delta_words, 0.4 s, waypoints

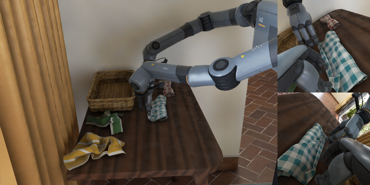R 26 588 1333, -15 99 0, -6 -1 -100, 33, tips 17 22 124, 26 72 125, 6 72 125, -15 72 121. L 22 601 1177, 13 99 0, 6 -1 -100, 29, tips 17 -24 123, 26 -69 125, 6 -70 125, -15 -69 121. Base. Camera 648, -2 40 92, 100 4 0

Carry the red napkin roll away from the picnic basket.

R right 8 up 27 away 7 tipnear 1 cw 10 tipright 2 open 39t500481500i502519500m500519500r499519500 L left 1 up 33 near 8 ccw 4 tipleft 2 open 1t500500501i500500500m500500500r500501500 B500500500
